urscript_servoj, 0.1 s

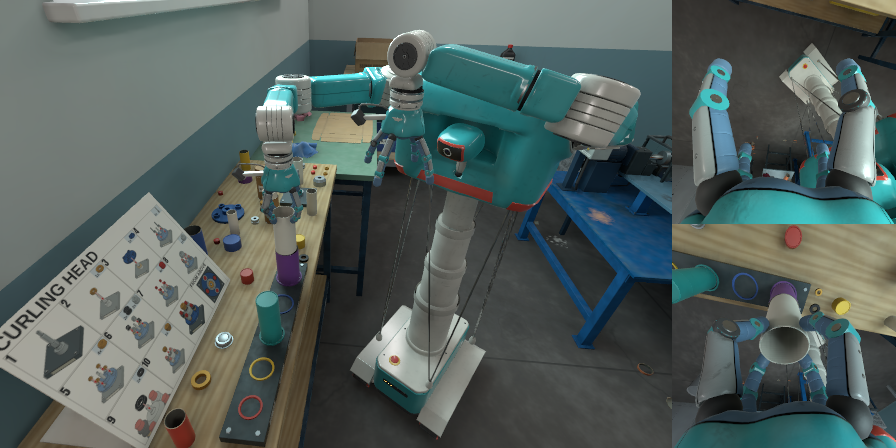R joints 82 46 -68 74 -90 94 43, 553 -232 222, -1 -1 -100, -100 -2 1, 48, tips 0 -30 123, 31 0 123, 0 31 123, -30 0 123. L joints 106 23 -66 78 -76 100 -10, 418 -23 356, 0 0 -100, 0 -100 0, 126, tips 0 73 123, 73 0 123, 0 -73 123, -73 0 123. Torso joints 529. Base. Camera 1002 287 663, -64 -51 -57, -63 77 2
servoj([1.4244, 0.8077, -1.1804, 1.2934, -1.5703, 1.6372, 0.7445]) # right
rq_move(158) # right
set_thumb([0.000, -0.030, 0.123]) # right
set_index([0.031, 0.000, 0.123]) # right
set_middle([0.000, 0.031, 0.123]) # right
set_ring([-0.030, 0.000, 0.123]) # right
servoj([1.8420, 0.3958, -1.1543, 1.3670, -1.3178, 1.7513, -0.1753]) # left
rq_move(0) # left
set_thumb([0.000, 0.073, 0.123]) # left
set_index([0.073, 0.000, 0.123]) # left
set_middle([0.000, -0.073, 0.123]) # left
set_ring([-0.073, 0.000, 0.123]) # left
set_torso([0.529])
set_base([0.000, 0.000, 0.0000])

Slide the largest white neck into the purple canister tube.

servoj([1.4163, 0.8044, -1.1837, 1.2931, -1.5754, 1.6277, 0.7447]) # right
rq_move(188) # right
set_thumb([0.000, -0.025, 0.122]) # right
set_index([0.022, 0.000, 0.120]) # right
set_middle([0.001, 0.021, 0.120]) # right
set_ring([-0.021, 0.000, 0.121]) # right
set_base([0.000, 0.000, 0.0001])
